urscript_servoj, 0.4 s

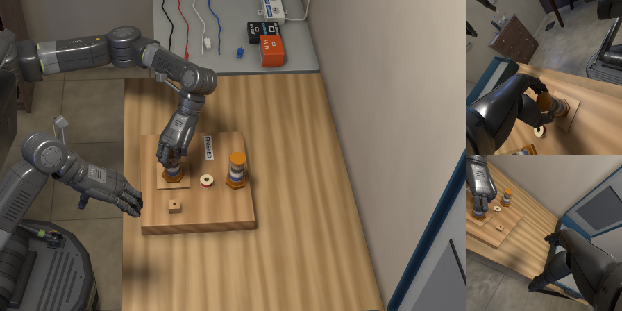R joints 136 59 -81 109 -84 93 -137, 460 -243 307, 0 0 -100, 99 17 0, 96, tips 15 -12 123, 21 106 124, 4 106 125, -13 107 122, -28 104 102. L joints 103 22 -76 65 121 -91 -66, 548 54 138, 0 0 -100, 41 91 0, 41, tips 15 -18 124, 24 -74 125, 6 -74 125, -10 -43 56, -22 -42 51. Torso joints 167. Camera 747 -1055 1467, -2 65 -76, 99 10 5
servoj([2.3747, 1.0234, -1.4166, 1.8979, -1.4738, 1.6185, -2.3981]) # right
rq_move(0) # right
set_thumb([0.015, -0.012, 0.123]) # right
set_index([0.021, 0.106, 0.124]) # right
set_middle([0.004, 0.106, 0.125]) # right
set_ring([-0.013, 0.107, 0.122]) # right
set_little([-0.028, 0.104, 0.102]) # right
servoj([1.8062, 0.3883, -1.3189, 1.1402, 2.1047, -1.5890, -1.1599]) # left
rq_move(145) # left
set_thumb([0.015, -0.018, 0.124]) # left
set_index([0.024, -0.074, 0.125]) # left
set_middle([0.006, -0.074, 0.125]) # left
set_ring([-0.010, -0.043, 0.056]) # left
set_little([-0.022, -0.042, 0.051]) # left
set_torso([0.167])

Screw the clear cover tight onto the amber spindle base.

servoj([1.8352, 0.2703, -1.3592, 0.9465, 2.1527, -1.7851, -1.4805]) # left
rq_move(185) # left
set_thumb([0.016, -0.034, 0.121]) # left
set_index([0.023, -0.066, 0.124]) # left
set_middle([0.006, -0.066, 0.123]) # left
set_little([-0.021, -0.042, 0.051]) # left
